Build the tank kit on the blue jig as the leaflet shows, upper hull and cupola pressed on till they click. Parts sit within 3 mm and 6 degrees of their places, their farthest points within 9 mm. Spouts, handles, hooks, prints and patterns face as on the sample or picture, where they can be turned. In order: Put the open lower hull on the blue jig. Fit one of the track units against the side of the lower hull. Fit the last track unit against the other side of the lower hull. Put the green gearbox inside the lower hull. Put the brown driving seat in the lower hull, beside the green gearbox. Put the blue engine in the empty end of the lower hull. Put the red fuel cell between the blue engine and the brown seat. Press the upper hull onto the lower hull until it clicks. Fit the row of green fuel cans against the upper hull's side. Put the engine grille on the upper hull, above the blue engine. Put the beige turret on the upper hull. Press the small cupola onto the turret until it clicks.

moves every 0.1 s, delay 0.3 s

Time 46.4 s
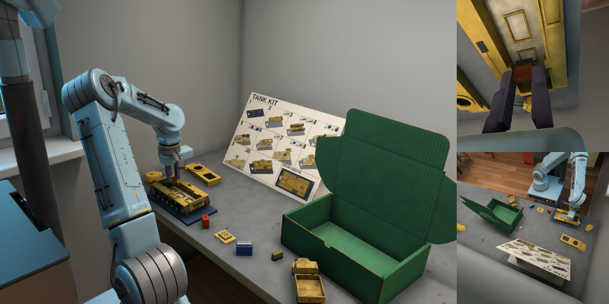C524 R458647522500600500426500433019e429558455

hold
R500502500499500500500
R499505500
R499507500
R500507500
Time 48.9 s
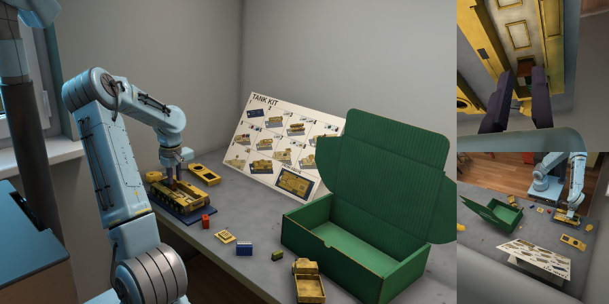C524 R462645517500600500430500428024e431555452

R535496460500486500500
R536498460500486500500
R537499459500486500500
R536501459499486500500e532485477
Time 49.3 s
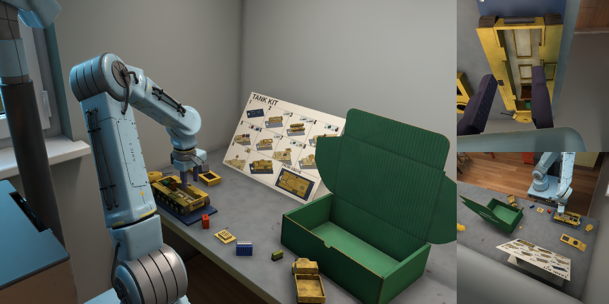C524 R474642503501600500443500418042e439547444

R536502459499486500500
R536504459500486500500
R536505459500487500500
R537507459500487499500
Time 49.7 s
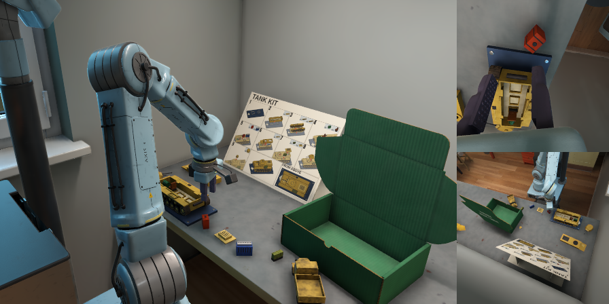C524 R490642485500600500462500407042e452540434

R535508461500487499500
R534511462500487500500
R531513466500488500500
R524515473499490499500
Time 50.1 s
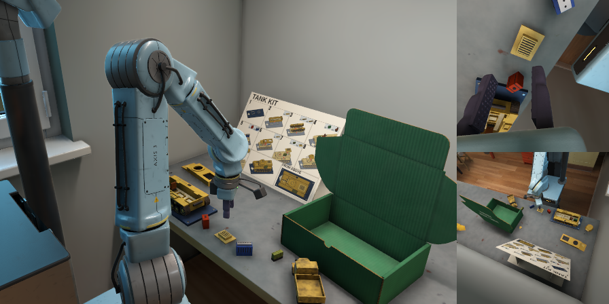C524 R505645467500600500481500402042e463536426

R517514480499493499500
R511511488500496500500
R505508495
R501504499500499500500
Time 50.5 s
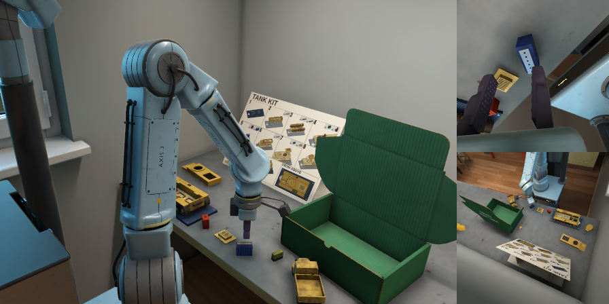C524 R517650454500600500498500400042e470536427

hold
hold
R500504502500500500487
R501509505500499500500
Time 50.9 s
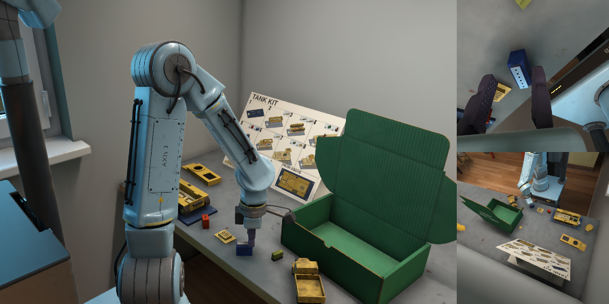C524 R519653451500600500501500400042e473538431

R501513506500498500500e509505513
R500515505e513504511
R500512503500499500500e511503507
R500507502
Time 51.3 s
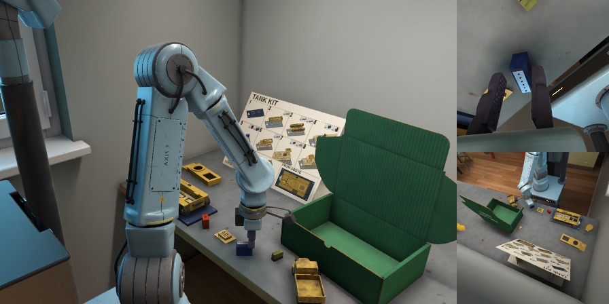C524 R519656453500600500502500400029e474539433

hold
hold
R500500500500500500488
hold
